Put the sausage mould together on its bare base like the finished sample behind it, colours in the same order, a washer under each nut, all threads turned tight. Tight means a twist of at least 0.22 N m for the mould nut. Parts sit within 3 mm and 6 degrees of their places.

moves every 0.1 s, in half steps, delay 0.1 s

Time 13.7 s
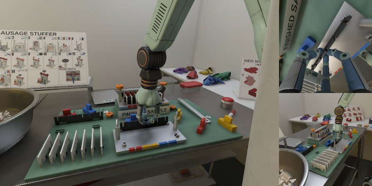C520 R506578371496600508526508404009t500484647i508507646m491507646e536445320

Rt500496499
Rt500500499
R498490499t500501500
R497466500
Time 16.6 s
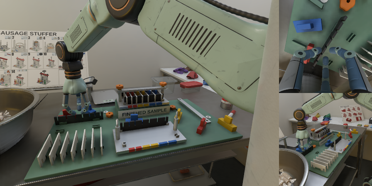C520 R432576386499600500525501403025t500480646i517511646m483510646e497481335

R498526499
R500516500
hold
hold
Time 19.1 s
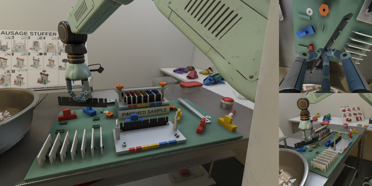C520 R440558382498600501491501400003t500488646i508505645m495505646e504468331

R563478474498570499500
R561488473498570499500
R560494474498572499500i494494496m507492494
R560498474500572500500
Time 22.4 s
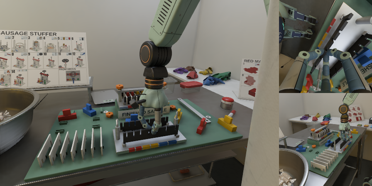C520 R511574353501600492475507596003t500488647i507505645m495505646e540441313

R500510500
R500510500
R500510500
R500508500
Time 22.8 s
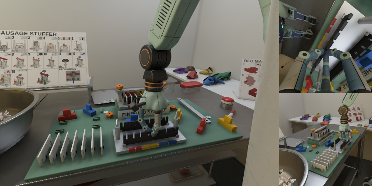C520 R511576353501600492475507596003t500488647i507505645m495505646e538442315

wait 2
Rt500507497i494496497m507495496
Rt500502499i498499499m502498499
Rt500499500i501500500m499500500
Rt500497500i503501500m497501500
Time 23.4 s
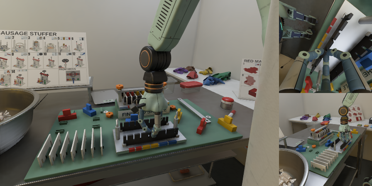C520 R511577353501600493475507596004t500487647i507505645m494505646e538443316

Rt500495500i504502500m496502500
Rt500493500i507503501m489505500
Rt500495499i507503501
Rt500498499m493503500
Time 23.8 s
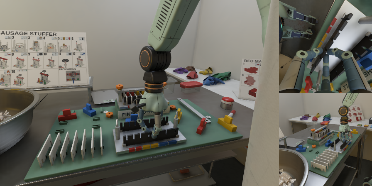C520 R511577353501600493475507596014t500482647i512507645m490508646e538443316

R500496500m497501501
R500472500
R496444499500504500500
R476428498501526498500
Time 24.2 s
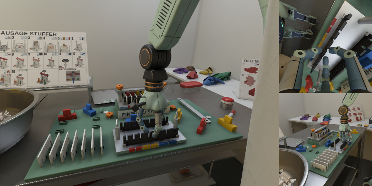C520 R511575353501600493475507596024t500480646i516509646m483511647e539442314

R454426499503548497500
R439444499503562497500i501501501
R433468497503568497500
R430486497503570497500
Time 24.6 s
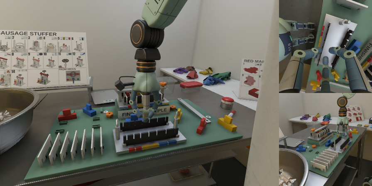C520 R502560352500600494506506600024t500480646i517510646m483510647e543438305

R430492497504572498500
R430498497504574498500
R433504497504572498500
R433514497503572500500
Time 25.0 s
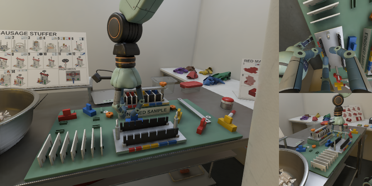C520 R486558352500600497557503582025t500480646i517510647m483510647e537440308

R433524497504570501500
R434542498504566501500
R443558497503558503500
R466562498502538501500
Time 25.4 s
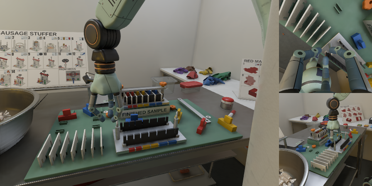C520 R472563351500600499590500543025t500480646i517510647m483510647e527445312

R486552499502516501500
R497530500
R500508500
hold
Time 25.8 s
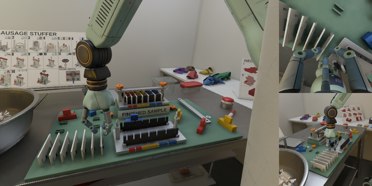C520 R466574351500600500597500526025t500480646i517510647m483510647e519450317

hold
hold
R500512497i497498499m502498499
R501524496499500502500t500504499i493496497m507496497
R500530497t500500501i498499499m502499499
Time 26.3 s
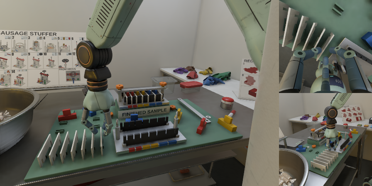C520 R467575350499600500597501526024t500480646i517510647m483510647e519450317

R500526500t500503499i496497498m504497498
R500516500t500499500i500500501m499500500
Rt500503499i496498499m504498499
Rt500500501i501501501m499501501
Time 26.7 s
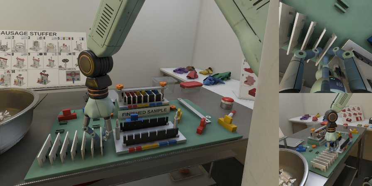C520 R467581350499600500597501526016t500482646i512507645m487507645e516452319

Rt500503499i497498498m503499499
Rt500503501i499499502m501499502
Rm501499502
Rt500503501i499499502m501499502
Rt500504500i496498500m504498500
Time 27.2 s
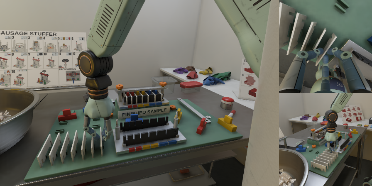C520 R467581350499600500597501526011t500485646i511506647m489506647e516452319

Rt500505500i495497500m505497500
Rt500501500i495497500m505497500
Rt500501499i498498499m501499499
Rt500505497i495496496m505497496
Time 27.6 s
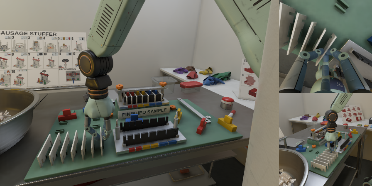C520 R467580350499600500597501526005t500487647i507505648m492505648e516452319

Rt500509496i492494494m508495494
Ri490494493m509494494
R500496500i491494494
R500472500
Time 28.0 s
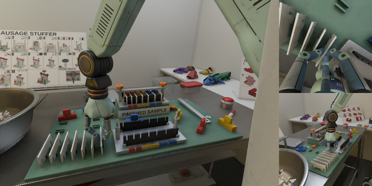C520 R467580350499600500597501526002t500489646i506504646m493504646e516452319

R500442500500496500500
R506414499500480500500
R509402502500464500500
R512416505500448500500
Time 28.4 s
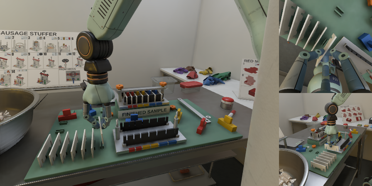C520 R467566350498600500593502536002t500489646i506504646m493504646e522447314

R515440504501436498500
R513462506501430498500
R512476505498430499500
R513488503498430499500
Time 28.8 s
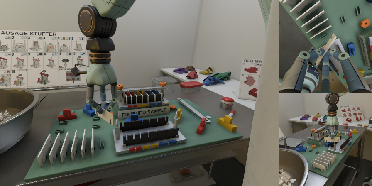C520 R470554351499600500566501575002t500489646i506504646m493504646e530442309

R515494504501430498500
R515498504501428498500
R515500504500430500500
R515500504500430500500
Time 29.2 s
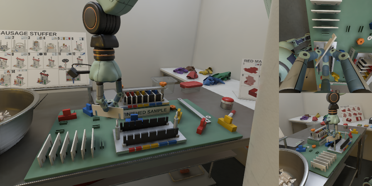C520 R473552352499600500518500598002t500489646i506504646m493504646e532442308

R515500504500430500500
R515500504501430498500
R513500506501432498500
R513500506500430500500
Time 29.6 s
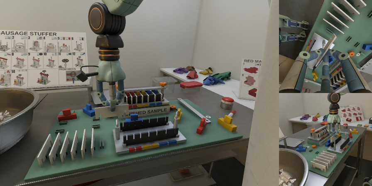C520 R477552353499600500466499594002t500489646i506504646m493504646e534441308

R515500504500430500500
R515500504501430498500
R515502504501428498500
R513504503498430499500
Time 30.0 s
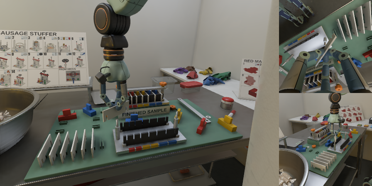C520 R480552354499600501422499563002t500489646i506504646m493504646e536440307

R513504503498432499500
R515508504500430500500
R515516504500430500500
R515526504501434498500
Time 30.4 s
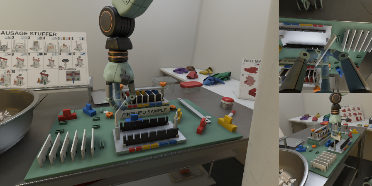C520 R483554355499600500401499514002t500489646i506504646m493504646e537440307

R512536505501442498500
R507544501500460500500
R504546501500478500500
R502528501
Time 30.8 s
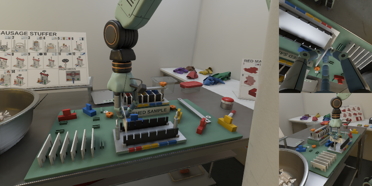C520 R485563356500600500403500477002t500489646i506504646m493504646e534442310

hold
hold
hold
hold
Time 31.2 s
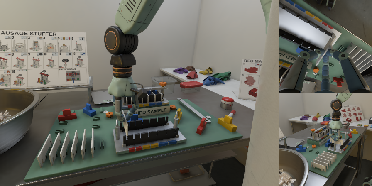C520 R485565356500600501403500475002t500489646i506504646m493504646e533443312

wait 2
R498502499500500497500
R498506499499500492500
R498510499499500492500
R498510499
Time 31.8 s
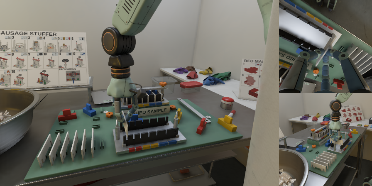C520 R485566355504600500403503475002t500489646i506504646m493504646e532443313

R500510500
R502510501
R500510500
R500510500
